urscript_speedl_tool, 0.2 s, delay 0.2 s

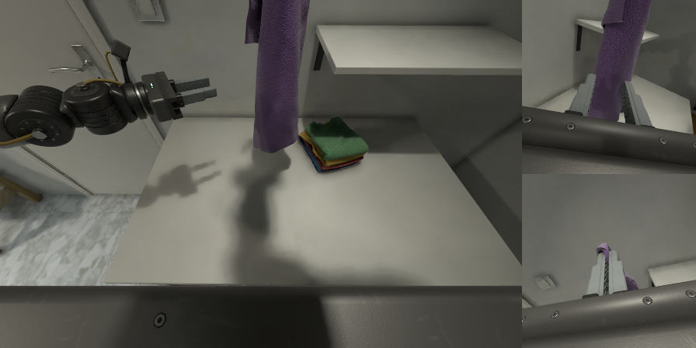R 41 -108 432, 3 10 99, 100 0 -3, 3. L -120 228 401, 87 7 48, 48 -1 -88, 36. Base. Head 0 54. Camera 573, 0 81 58, 100 0 0

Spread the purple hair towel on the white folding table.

speedl(in_tool([0.003, -0.008, 0.008, -0.12, 0.03, 0.02]), a=5) # right
rq_move(249) # right
speedl(in_tool([0.014, 0.002, 0.002, -0.01, 0.03, 0.00]), a=5) # left
rq_move(171) # left
set_base([0.000, 0.000, 0.00])
set_head([0.00, 0.00])
